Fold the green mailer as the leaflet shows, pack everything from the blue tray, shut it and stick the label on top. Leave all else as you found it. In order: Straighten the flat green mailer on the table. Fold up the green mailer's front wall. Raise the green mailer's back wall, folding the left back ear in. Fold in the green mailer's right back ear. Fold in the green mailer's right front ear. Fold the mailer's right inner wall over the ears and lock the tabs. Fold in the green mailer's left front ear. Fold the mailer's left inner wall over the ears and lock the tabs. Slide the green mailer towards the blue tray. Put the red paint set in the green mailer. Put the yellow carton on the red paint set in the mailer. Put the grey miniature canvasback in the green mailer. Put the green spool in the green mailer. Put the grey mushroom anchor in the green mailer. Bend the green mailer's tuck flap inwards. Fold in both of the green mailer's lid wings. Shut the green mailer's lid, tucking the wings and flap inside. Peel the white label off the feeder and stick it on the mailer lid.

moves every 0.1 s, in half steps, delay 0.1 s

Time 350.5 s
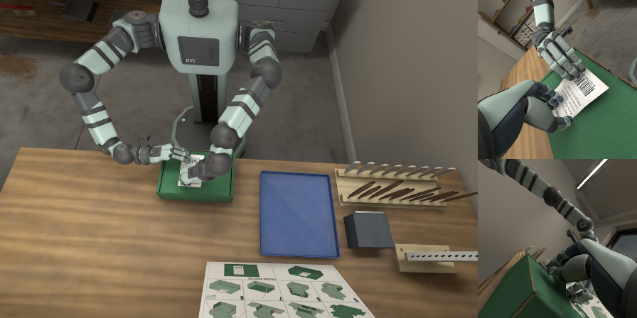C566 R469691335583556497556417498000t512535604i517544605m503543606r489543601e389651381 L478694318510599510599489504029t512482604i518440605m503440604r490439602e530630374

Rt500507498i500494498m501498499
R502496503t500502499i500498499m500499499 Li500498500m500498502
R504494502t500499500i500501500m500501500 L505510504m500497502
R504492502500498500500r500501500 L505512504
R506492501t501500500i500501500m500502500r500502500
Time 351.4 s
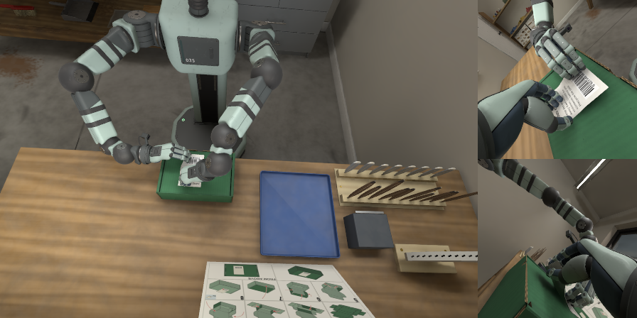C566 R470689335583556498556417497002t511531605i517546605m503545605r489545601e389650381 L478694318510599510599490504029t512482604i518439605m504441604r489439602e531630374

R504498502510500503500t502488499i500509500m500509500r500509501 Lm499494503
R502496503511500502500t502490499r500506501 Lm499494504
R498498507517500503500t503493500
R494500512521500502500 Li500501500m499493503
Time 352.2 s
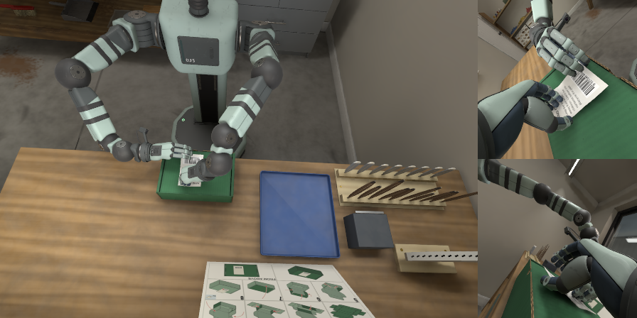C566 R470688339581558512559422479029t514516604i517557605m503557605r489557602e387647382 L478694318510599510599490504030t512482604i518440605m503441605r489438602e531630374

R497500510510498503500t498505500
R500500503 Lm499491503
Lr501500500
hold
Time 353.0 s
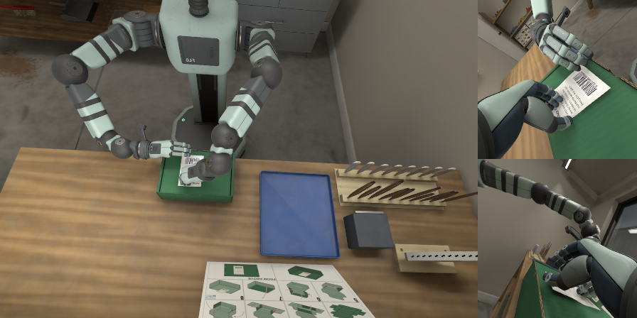C566 R469688341579558517561425474022t513522604i517557605m503557605r489557602e386645383 L478694318510599510599490504030t512482604i518440605m503441605r490438602e530630374

R503500498
hold
Lm499488504
hold
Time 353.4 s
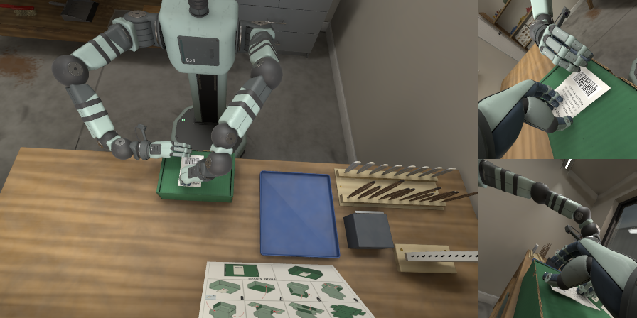C566 R469688341579558517561425475022t513522604i517557605m503557605r489557602e387646383 L478694318510599510599490504030t512482604i518440605m503441605r489438602e530630374

R491492502498500501500
R472476506493500500500
R453462507488500501500 L502512503m499487503
R439462505485500503500e461476534 L502510503
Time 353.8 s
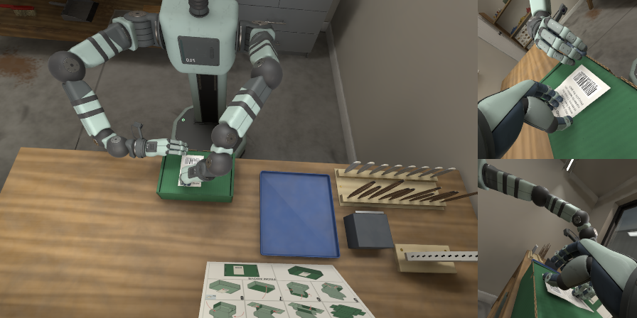C566 R465685341579559514561424477022t513522604i517557605m503557605r489557602e385644384 L478694318510599510599490504030t512482604i518440605m504440605r489438602e530630374

R430464502484500505500 L504504505
R418466501482498506500 L502498506
R413466500482498506500 L500492507m499488503
R416466500483498507500 L500488510m499491502e492502499
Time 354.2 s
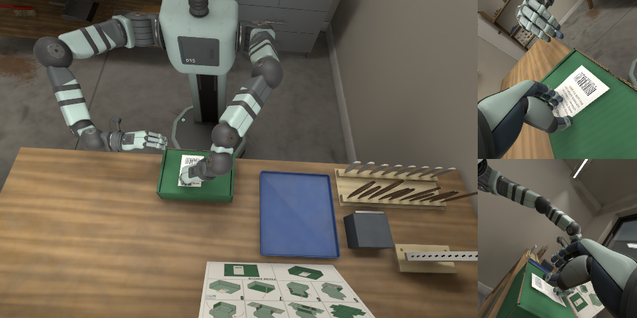C566 R448678341577564507564424487022t513522604i517557605m503557605r489557602e376638392 L479693318510599511599489504033t512482604i518440605m503434607r489438602e531629374

R437474502488498507500 L501488522m500496501e506496501
R471488501 L503492538m501506498
R498496504498500501500 L506502542m501510497
R505498504 L505514531m501510497
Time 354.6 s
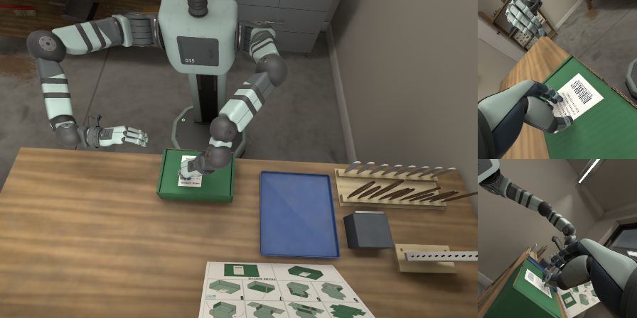C566 R437674341575567503567426493022t513522604i517557605m503557605r489557602e371637398 L478691323511599511599488504034t512482604i518440605m503431607r489438602e534627375

L502518516
L500518507
L501512504
hold
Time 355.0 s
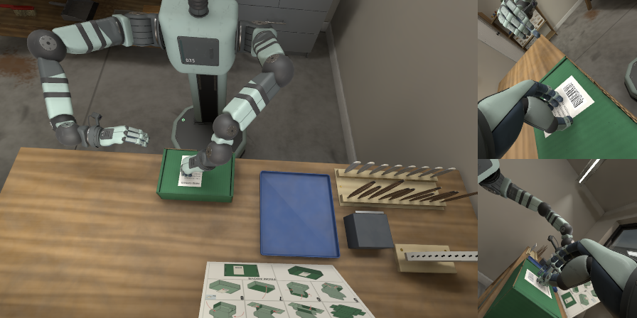C566 R437674341574567503567426493022t513522604i517557605m503557605r489557602e371637398 L478694326511599510599489504030t512482604i518440605m504440604r489440602e538627375

Lm500499502
Lm500498502
Li500499500
Lr501499500
L506500505m500497502
L506486511r501498500
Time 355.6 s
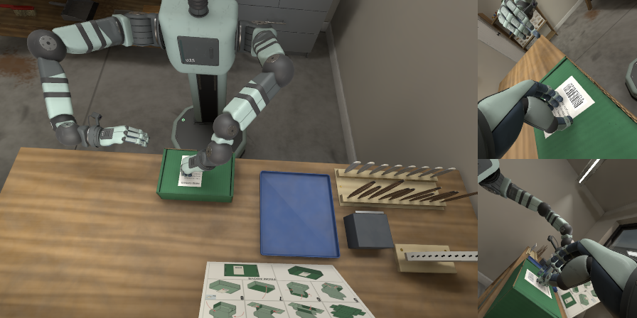C566 R437674341575567503567426493022t513522604i517557605m503557605r489557602e371637398 L478694326510599510599489504030t512482604i518439605m503441604r490439602e538627375

L504478522m500497502r500499500
L504482539m500499500r499500500
L504498546m500501499
L505510536
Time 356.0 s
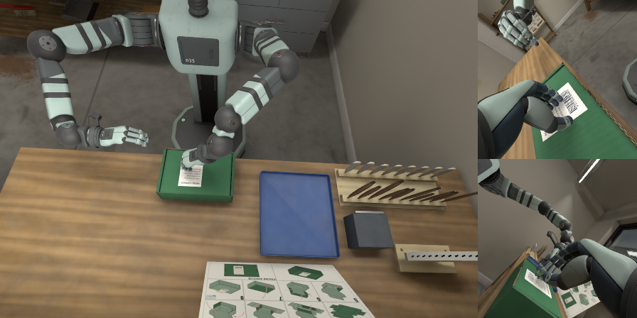C566 R437674341575567503567426493022t513522604i517557605m503557605r489557602e371637398 L479691332511599511599489504032t512482604i518439605m503438606r490438602e542624377

L501518522
L502520509
L502516503
hold
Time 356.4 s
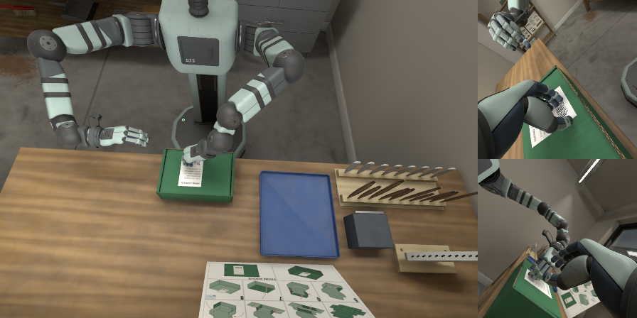C566 R437674341575567503567426493022t513522604i517557605m503557605r489557602e371637398 L479694335511599511599489504030t512482604i518439605m504440604r489439602e546625378

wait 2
Lm500498502
Lr501500501
L504498502
L504484502
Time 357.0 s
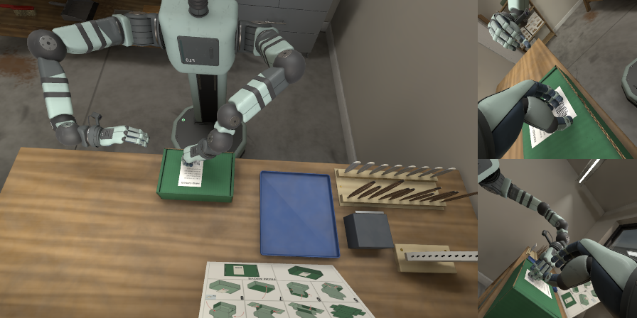C566 R437674341575567503567426493022t513522604i517557605m503557605r489557602e371637398 L479694335510599510599489504030t512482604i518439605m504440604r490439602e546625377

L504478502m500498502
L502484503m499500500
Lm500501499r499500499
hold
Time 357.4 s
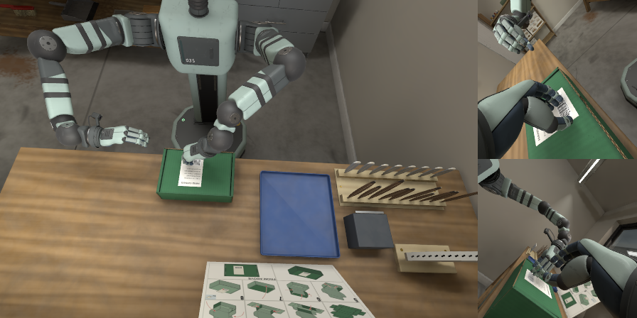C566 R437674341574567503567426493022t513522604i517557605m503557605r489557602e371637398 L479691336511599511599489504031t512482604i518439605m503438606r490439603e546623378

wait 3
R504498505 L504498502
hold
R504498505
hold
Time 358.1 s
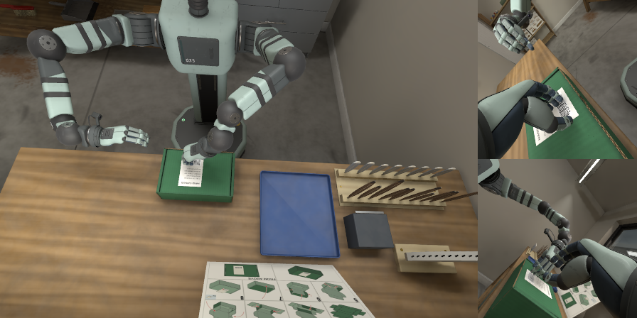C566 R437674341575567503567426493022t513522604i517557605m503557605r489557602e371637398 L479691335511599511599489504031t512482604i518439605m503439605r489439602e546623378

hold
Rt500498500i500502500m501502500r500503500 L518468501t500502500i500498500m500497500r500497500
R500498503t500494500i500506500m501506500r500506500 L537438503t500506500i500494500m500494500r500494500
R496492505t500491500i500509500m500509500r500509500 L556438501t500509500i500491500m500491500r500491500
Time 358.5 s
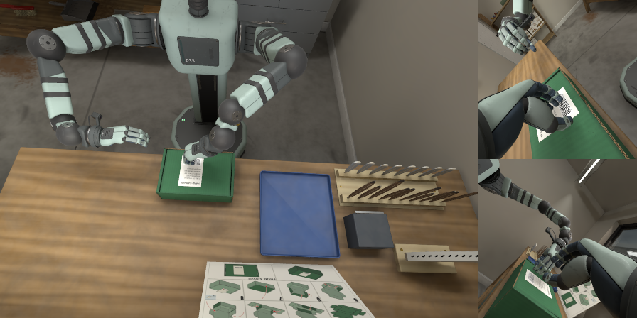C566 R437674341575567503567426493024t513521604i517558605m503558605r489558602e371637398 L482687335511599511599489504033t512483604i518438605m503438605r489437602e546622379

R491488504t500489500i500511500m500511500r500511500 L568456502
R487486502t500491500i500509500m500509500r500509500 L577468500
R484486502 L580474498m500498500e534494519
R482484503 L583476498
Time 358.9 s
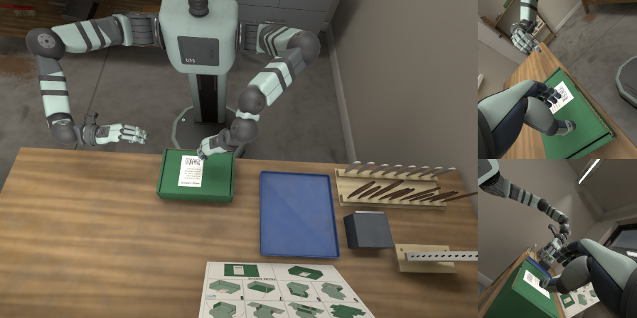C566 R434671341574567503567426493047t513510604i517569605m503569605r489570602e370637399 L496678335511599511599489504049t512491604i518430605m503430605r489430602e554616385

R482484503 L583474498
R482484503 L583474498
R482484503 L582476499
R482484503 L582476499
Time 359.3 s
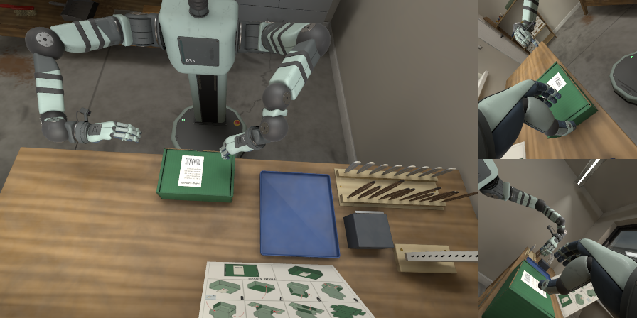C566 R431669341574567502567426493050t513508604i517570605m504571605r489571602e368638401 L512673334511599511599489504049t512491604i518430605m503430605r489430602e561614390

R482484503 L577476500
R491490504 L548484502
hold
L501500502
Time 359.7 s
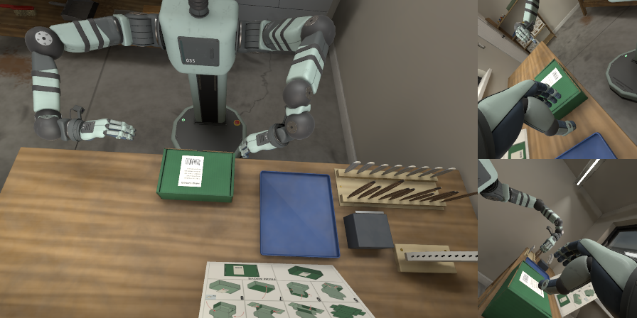C566 R427666341574567502567426493050t513508604i517570605m504571605r489571602e367639403 L527668334511599511599489504049t512491604i518430605m503430605r489430602e563611394

hold
hold
hold
hold
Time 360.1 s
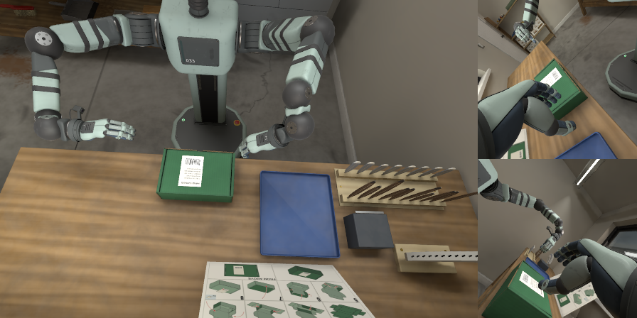C566 R427666341574567503567426493050t513508604i517570605m504571605r489571602e367639403 L527669333511599511599489504049t512491604i518430605m503430605r489430602e563611394

hold
hold
hold
hold
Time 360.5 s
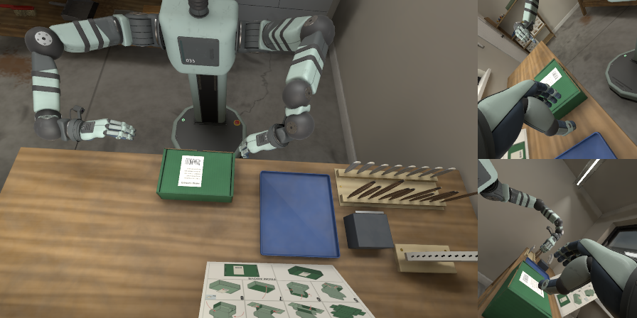C566 R427666341574567503567426493050t513508604i517570605m504571605r489571602e367639403 L527669333511599511599488504049t512491604i518430605m503430605r489430602e563611394

hold
hold
hold
hold
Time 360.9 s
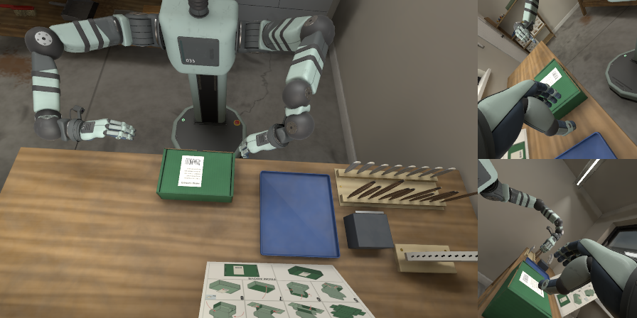C566 R427666341574567503567426493050t513508604i517570605m504571605r489571602e367639403 L527669333511599511599488504049t512491604i518430605m503430605r489430602e563611394

done
